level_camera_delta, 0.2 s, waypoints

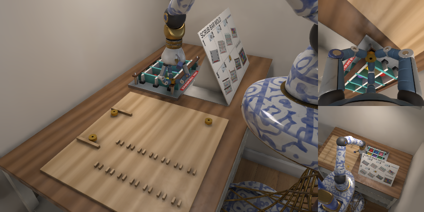R 46 452 784, -1 100 0, -94 -1 33, 22, tips 0 -19 132, 17 9 132, -16 10 132. Base. Camera 522, -1 59 81, 100 2 0

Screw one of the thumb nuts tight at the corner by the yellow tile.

R500500500499554499485t500502499i496499497m503496497 B500500500
